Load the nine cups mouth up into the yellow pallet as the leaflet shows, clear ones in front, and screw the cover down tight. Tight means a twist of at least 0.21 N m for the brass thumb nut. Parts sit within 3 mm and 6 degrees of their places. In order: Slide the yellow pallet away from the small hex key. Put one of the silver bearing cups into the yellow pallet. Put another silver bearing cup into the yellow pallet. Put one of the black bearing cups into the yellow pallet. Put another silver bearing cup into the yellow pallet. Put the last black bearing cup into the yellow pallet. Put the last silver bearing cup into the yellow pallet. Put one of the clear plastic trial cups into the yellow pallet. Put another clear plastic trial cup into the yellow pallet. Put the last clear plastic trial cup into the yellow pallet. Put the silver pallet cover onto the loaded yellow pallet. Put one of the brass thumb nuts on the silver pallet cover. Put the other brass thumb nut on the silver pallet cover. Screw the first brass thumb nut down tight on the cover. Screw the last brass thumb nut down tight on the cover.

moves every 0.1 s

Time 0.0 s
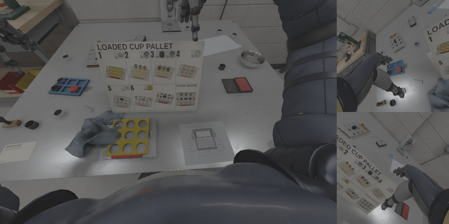C559 R514538349500600500480500598096t515488623i521606624m504606625r487607622l472604602e586533325 L392549328500600500520500402096t515512623i521394624m504394625r487393622l472396602e371564263

hold
R500498500 L500498500
R500492500e500493500 L500493500e500493500
R500485500e500485500 L500485500e500485499
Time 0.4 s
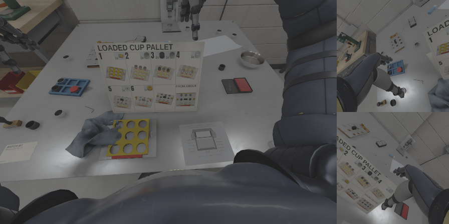C559 R514537349500600500480500598096t515488623i521606624m504606625r487607622l472604602e586534325 L392549328500600500520500402096t515512623i521394624m504394625r487393622l472396602e371565263

R500479499e500479500 L500478499e500479499
R500475499e500476500 L500474499e500476501
R500473500e499475500 L500474500e501475503
R500475500e499476500 L500475501e501476502
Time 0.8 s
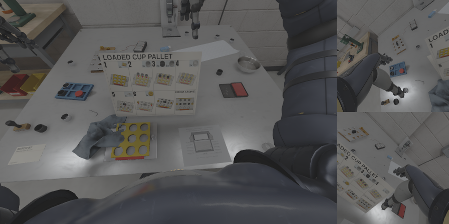C559 R514536349500600500480500598096t515488623i521606624m504606625r487607622l472604602e586534325 L392548328500600500520500402096t515512623i521394624m504394625r487393622l472396602e371564264

R500476500e500477500 L500476500e500477501
R501478500e500479500 L501478499e500478500
R501479500e500479500 L501479499e500479499
R500479500e501478500 L500479500e500478499
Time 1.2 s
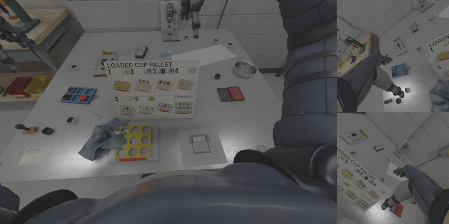C559 R514536349500600500480500598096t515488623i521606624m504606625r487607622l472604602e586533325 L393548328500600500520500402096t515512623i521394624m504394625r487393622l472396602e371563264

R500478500e501477500 L499478500e500478499
R500478499e500478500 L500478500e500478499
R500482499e501480500 L500482500e499480497
R500488500e502486500 L500488500e499486497
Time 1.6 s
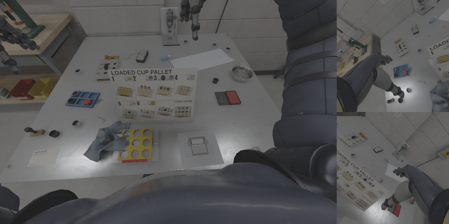C559 R514537348500600500480500598096t515488623i521606624m504606625r487607622l472604602e586533325 L392549328500600500520500402096t515512623i521394624m504394625r487393622l472396602e371564264

hold
hold
hold
hold
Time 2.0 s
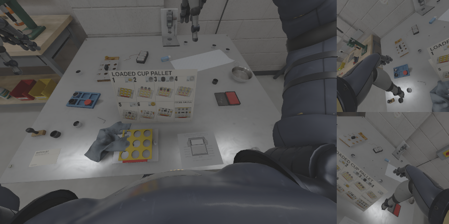C559 R514538349500600500480500598096t515488623i521606624m504606625r487607622l472604602e586533325 L392550328500600500520500402096t515512623i521394624m504394625r487393622l472396602e371564263

hold
hold
R499500500
R498501499499500502500
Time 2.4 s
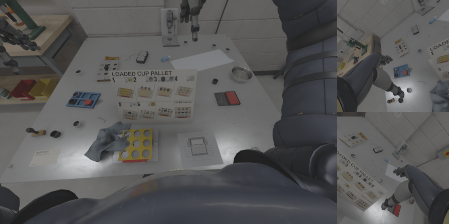C559 R514538349500600500480500598096t515488623i521606624m504606625r487607622l472604602e586533325 L392550328500600500520500402096t515512623i521394624m504394625r487393622l472396602e371564263

R495502499498499504500
R493503498498499506500e506502498
R491504497497499508500e507501497
R489504496496499510500e508503497
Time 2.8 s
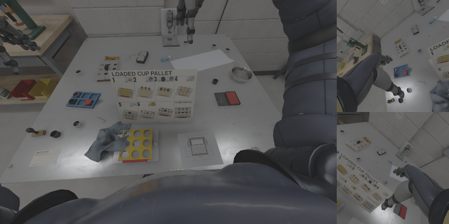C559 R510539347490599496479502598096t515488623i521606624m504606625r487607622l472604602e588534324 L392550328500600500520500402096t515512623i521394624m504394625r487393622l472396602e371564263

R486504495495498512500e506506498
R484504494494499514500e508506497
R483504493492499516500e509505496
R482502491490499518500e510508496
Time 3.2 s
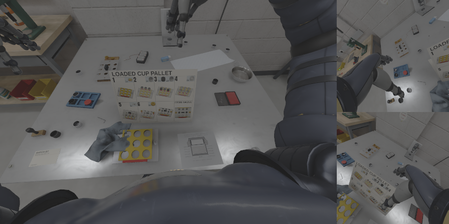C559 R503541345472595487476506597096t515488623i521606624m504606625r487607622l472604602e591536323 L392549328500600500520500402096t515512623i521394624m504394625r487393622l472396602e371564263

R481500489488500520500e511507495
R480497487487500522500e512508494
R480494486485501524500e513508493
R481491486482502525500e513510493
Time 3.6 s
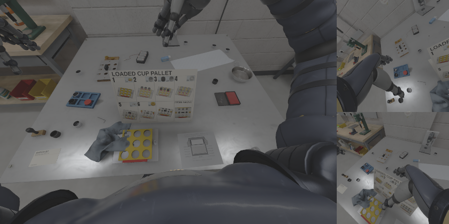C559 R492538338441574467472519594096t515488623i521606624m504606625r487607622l472604602e596540321 L392549328500600500520500402096t515512623i521394624m504394625r487393622l472396602e371564263

R483486486480502526500e515511492
R486482487478503528500e514511491
R489477489475504529500e514509490
R493473493472505529500e516510489
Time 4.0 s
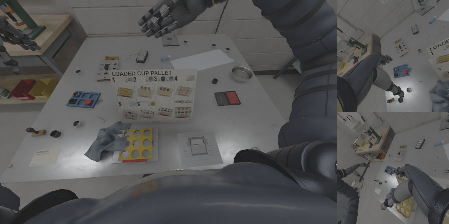C559 R485528332417530453465538586096t515488623i521606624m504606625r487607622l472604602e602544317 L392549328500600500520500402096t515512623i521394624m504394625r487393622l472396602e371564263

R498469498471506530500e515507488
R503467503469506531500e516510487
R509465509467507532500e516509487
R516465515466507532500e516508486
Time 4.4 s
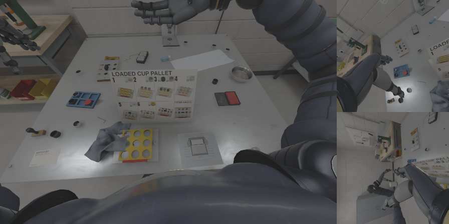C559 R487511335413469462451556567096t515488623i521606624m504606625r487607622l472604602e608548312 L392550328500600500520500402096t515512623i521394624m504394625r487393622l472396602e371564263

R521466519465506533500e513506487
R522469521464505534500e510508490
R522472521463503534500e506508494
R519477521463501534500e501506499
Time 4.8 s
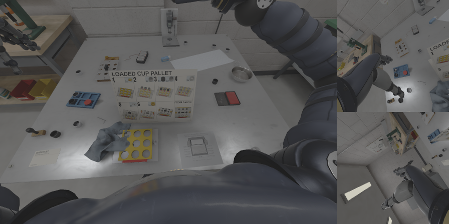C559 R498496345440420498426555539096t515488623i521606624m504606625r487607622l472604602e613550308 L392549328500600500520500402096t515512623i521394624m504394625r487393622l472396602e371564263

R516485523462500533500e495505504
R514495525459500531500e492507507
R513507530455500529500e491506508
R512519534452500528500e492503508
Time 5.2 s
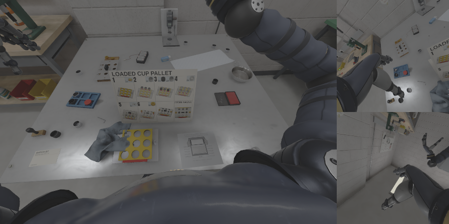C559 R505496359478418553406532511096t515488623i521606624m504606625r487607622l472604602e610553310 L392549328500600500520500402096t515512623i521394624m504394625r487393622l472396602e371564263

R512529535450501528500
R511538532449501528500
R509545527448501528500e492502507
R507549519449503527500e492500507
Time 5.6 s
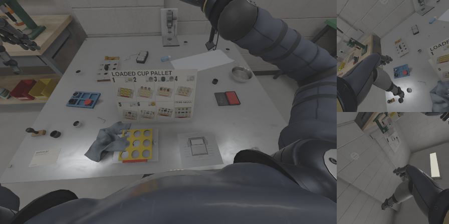C559 R510516374503475597400495502096t515488623i521606624m504606625r487607622l472604602e607554313 L392550328500600500520500402096t515512623i521394624m504394625r487393622l472396602e371564263

R506551509451505525500e493499506
R503553500453507522500e494499506
R502552493456508520500e492501506
R502548487458510519500e494501505
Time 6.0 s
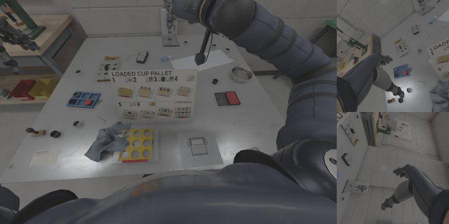C559 R512541373511544589407472525096t515488623i521606624m504606625r487607622l472604602e604554316 L392549328500600500520500402096t515512623i521394624m504394625r487393622l472396602e371564263

R502543482459511517500e494501505
R502536479462513516500e494499505
R501531478466513514500e495499504
R501523480470513512500e495498504
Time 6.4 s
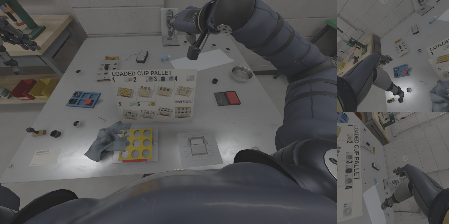C559 R513556364510582557420473553096t515488623i521606624m504606625r487607622l472604602e601554318 L392549328500600500520500402096t515512623i521394624m504394625r487393622l472396602e371564263

R502518482474513510500e496497503
R502513483477513509500
R501510484480512508500
R501508486483511506500
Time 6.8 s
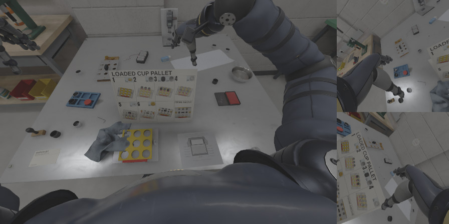C559 R513563355505597523435485574096t515488623i521606624m504606625r487607622l472604602e600554319 L392549328500600500520500402096t515512623i521394624m504394625r487393622l472396602e371564263

R501507488486509504500
R501505490488508503500e499496501
R501503492490507503500
R501501494493505502500
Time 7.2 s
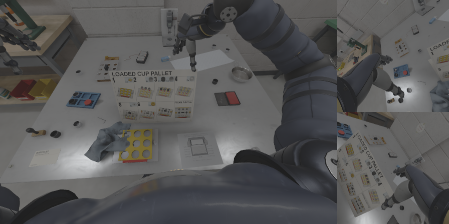C559 R514566350501600503446498584096t515488623i521606624m504606625r487607622l472604602e599553319 L392550328500600500520500402096t515512623i521394624m504394625r487393622l472396602e371564263

R501501496496503501500
R500501498498501501500
R500500499499501500500
hold
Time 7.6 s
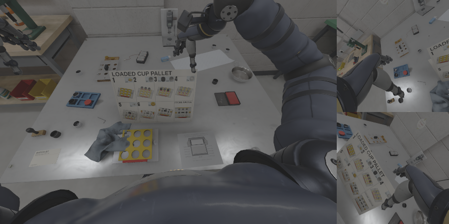C559 R514566349500600500448500585096t515488623i521606624m504606625r487607622l472604602e599553319 L392550328500600500520500402096t515512623i521394624m504394625r487393622l472396602e371564263

R500500500500500500500
R500500500
hold
Rr500497501
Ri501500500m501500500r500476499l501488505
Ri502500500m502500500r501442481l505457504
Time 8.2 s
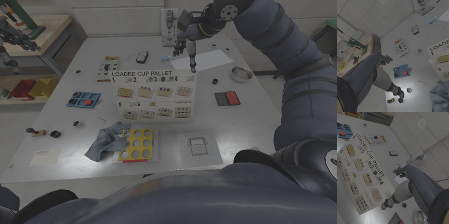C559 R514566349500600500448500585096t515488623i521606624m504606625r487599623l472602604e599553319 L392550328500600500520500402096t515512623i521394624m504394625r487393622l472396602e371564263

Ri502500500r502441455l507438480
Rr502463451l505451456
Rl503479459
Rr501499489
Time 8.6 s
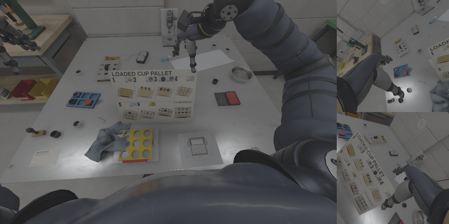C559 R514566349500600500448500585096t515488623i523606624m506606625r489540573l479538568e599553319 L392550328500600500520500402096t515512623i521394624m504394625r487393622l472396602e371564263

Rl500501492
Rr501500498l500501496 B498500501
Rr500500498l500501497 B488500504
Rr500501496 B472500508
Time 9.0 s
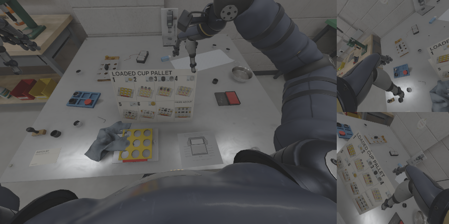C559 R514566349500600500448500585096t515488623i523606624m506606625r490540569l479539560e599553318 L392550328500600499520499402096t515512623i521394624m504394625r487393622l472396602e371564262

B460500512
Rr500500498 B458499514
B464500512
B479500506
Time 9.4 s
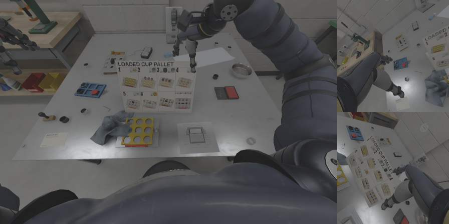C558 R514565349500600501448499585096t515488623i523606624m506606625r490540566l479539560e599554322 L392549328500600501520501402096t515512623i521394624m504394625r487393622l472396602e371564265

hold
hold
hold
hold
